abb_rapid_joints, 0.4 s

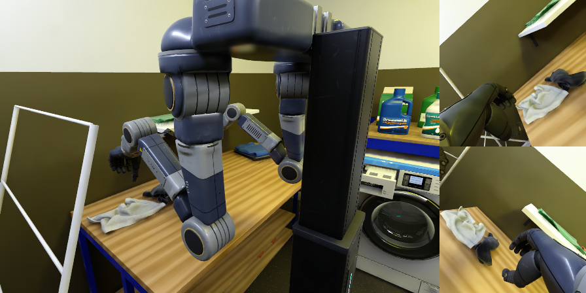R joints 62 10 -68 123 13 -74 -2, 467 -151 1064, 27 6 -96, 93 23 27, 42, tips 15 18 124, 21 75 125, 4 75 125, -13 76 122, -27 78 109. L joints -21 3 21 124 6 -74 -7, 465 170 1063, 27 -4 -96, -95 13 -27, 42, tips 15 -18 124, 21 -76 126, 4 -75 125, -13 -76 122, -28 -77 109. Torso joints 715. Base. Camera -239 513 1354, 64 -72 -28, -75 -66 -3
T_ROB_R: MoveAbsJ [62.2,9.6,-67.9,123.4,12.5,-73.5,-1.8], vmax, fine, tool0;
T_ROB_R: g_MoveTo 41.9;
T_ROB_R: Set_thumb [15.0,18.0,124.4];
T_ROB_R: Set_index [21.5,75.0,125.2];
T_ROB_R: Set_middle [4.4,74.9,124.9];
T_ROB_R: Set_ring [-12.6,75.5,121.9];
T_ROB_R: Set_little [-27.4,78.0,109.1];
T_ROB_L: MoveAbsJ [-21.5,2.5,21.5,124.5,6.0,-74.2,-7.0], vmax, fine, tool0;
T_ROB_L: g_MoveTo 42.0;
T_ROB_L: Set_thumb [14.6,-18.4,124.4];
T_ROB_L: Set_index [21.5,-75.8,125.9];
T_ROB_L: Set_middle [4.1,-75.1,125.2];
T_ROB_L: Set_ring [-12.5,-75.9,121.6];
T_ROB_L: Set_little [-27.7,-77.4,109.4];
Set_torso [715.3];
Set_base [0.0,0.0,0.0];

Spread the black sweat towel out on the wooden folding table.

T_ROB_R: MoveAbsJ [60.8,12.8,-67.7,124.3,13.4,-75.2,1.3], vmax, fine, tool0;
T_ROB_R: g_MoveTo 42.0;
T_ROB_R: Set_thumb [15.2,18.1,124.4];
T_ROB_R: Set_index [21.5,75.5,125.3];
T_ROB_R: Set_middle [4.4,74.4,125.6];
T_ROB_R: Set_little [-27.6,77.3,109.2];
T_ROB_L: MoveAbsJ [-22.2,4.5,22.2,125.3,5.6,-76.8,-7.3], vmax, fine, tool0;
T_ROB_L: Set_thumb [14.5,-18.5,124.4];
T_ROB_L: Set_index [21.3,-76.3,125.8];
T_ROB_L: Set_ring [-12.6,-75.9,121.6];
T_ROB_L: Set_little [-27.6,-77.6,109.4];
Set_torso [677.5];
Set_base [-0.1,-0.2,0.0];
